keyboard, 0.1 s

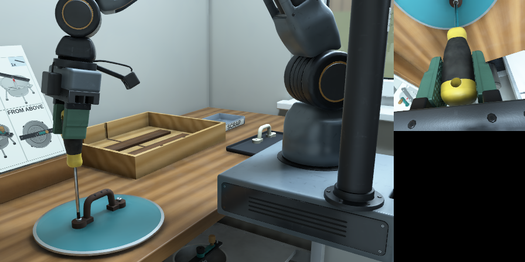R -219 168 669, -14 98 -11, 63 0 -77, 32. Base. Camera 368, 0 25 97, 100 1 0

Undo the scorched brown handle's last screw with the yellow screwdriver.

> d1 s1 q11 x10
